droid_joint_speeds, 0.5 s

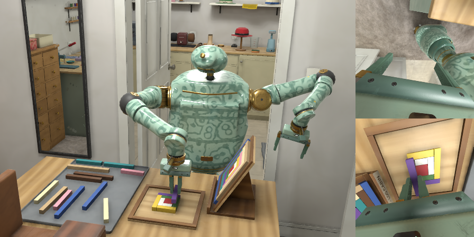R joints 112 21 -113 76 134 -90 81, 577 -128 72, -2 0 -100, -8 -100 0, 16. L joints 30 112 -27 138 142 -91 47, 259 361 111, -22 -14 -96, -21 -96 19, 110. Torso joints 276. Base. Camera 1842 -63 806, -94 -5 -33, -6 100 2

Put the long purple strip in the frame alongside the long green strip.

[-0.04, -0.15, -0.05, -0.17, 0.03, 0.05, 0.05, 0.91, 0.00, 0.00, 0.00, 0.00, 0.00, 0.00, 0.00, 0.00, 0.000, 0.000, 0.000, 0.000]
